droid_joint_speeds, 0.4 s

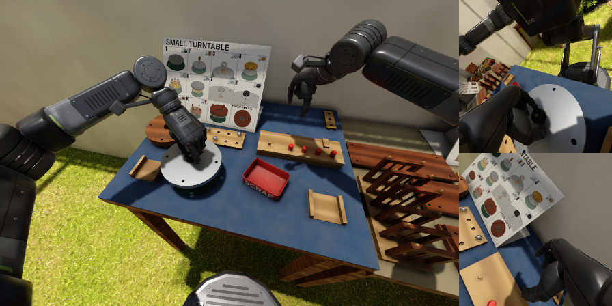R joints 107 37 -87 84 76 -67 33, 641 -153 151, 0 0 -100, 96 29 0, 48, tips 15 4 125, 15 89 125, 7 44 74, -10 40 66, -22 39 59. L joints 93 43 -75 90 122 -92 -77, 458 158 90, 0 0 -100, 59 81 0, 24, tips 15 -19 125, 15 -74 126, 6 -44 74, -10 -40 66, -22 -39 60. Torso joints 187. Base. Head 6 40. Camera 157 9 465, 65 8 -76, 10 -100 -2

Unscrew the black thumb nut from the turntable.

[0.00, 0.00, 0.00, 0.00, 0.00, 0.00, 0.00, 0.50, 0.000, 0.000, 0.000, 0.000, 0.000, 0.000, 0.000, 0.000, 0.000, 0.000, 0.000, 0.000, 0.000, 0.000, 0.000, 0.00, 0.00, 0.00, 0.00, 0.00, 0.00, 0.00, 0.86, 0.001, -0.019, 0.000, 0.001, 0.023, 0.000, 0.000, 0.000, 0.000, 0.000, 0.000, 0.000, 0.000, 0.000, 0.000, 0.000, 0.000, 0.000, 0.000, 0.00, 0.00]
